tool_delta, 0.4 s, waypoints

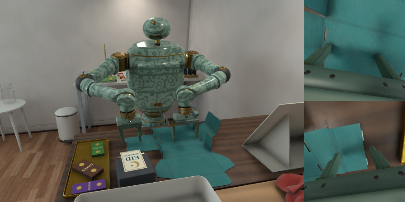R -97 492 816, 7 100 0, -98 7 -21, 70. L 164 502 864, 4 98 -19, -98 0 -20, 106. Base. Camera 518, 0 34 94, 100 0 0

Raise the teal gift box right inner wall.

R499499508500500500500 L496500515500499500501 B500500500
